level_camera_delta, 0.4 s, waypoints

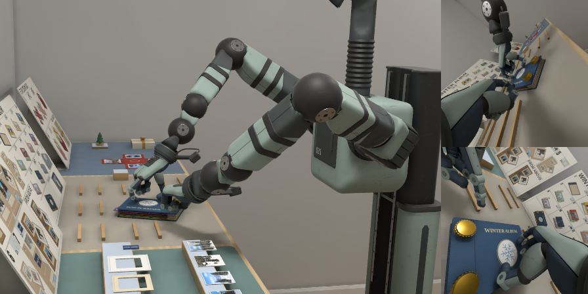R -171 442 1487, -1 100 0, -86 0 -51, 31, tips 14 10 91, 12 71 92, 5 37 56, -8 35 50. L -97 439 1353, -25 93 26, 65 36 -67, 0, tips 27 -66 80, 24 -93 102, 5 -34 54, -8 -32 49. Base. Camera 469, 1 19 98, 100 -3 0

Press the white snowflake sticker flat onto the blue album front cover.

R500492500500500500499t499499500i500498499m500500506r500498505 L500500500t500500501i500501500m500500500r500500501 B500500500
